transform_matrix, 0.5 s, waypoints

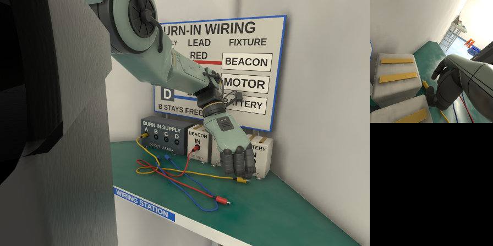R 327 -411 26, 1 -17 -99, -100 -4 -1, 13, tips 22 34 128, 23 79 131, 8 52 90, -14 48 79. Base. Camera -172 -136 327, 93 -24 -28, -24 -97 2
matrix: 0.043 -0.999 0.013 0.327 -0.984 -0.045 -0.171 -0.411 0.172 -0.005 -0.985 0.026; gripper: 0.013; thumb: 0.022 0.034 0.128; index: 0.023 0.079 0.131; middle: 0.008 0.052 0.090; ring: -0.014 0.048 0.079
base: 0.000 0.000 0.000

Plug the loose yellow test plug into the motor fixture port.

matrix: 0.046 -0.999 0.020 0.328 -0.984 -0.048 -0.172 -0.416 0.172 -0.011 -0.985 0.016; gripper: 0.014; thumb: 0.022 0.033 0.128; index: 0.022 0.080 0.130
base: 0.000 0.000 -0.001
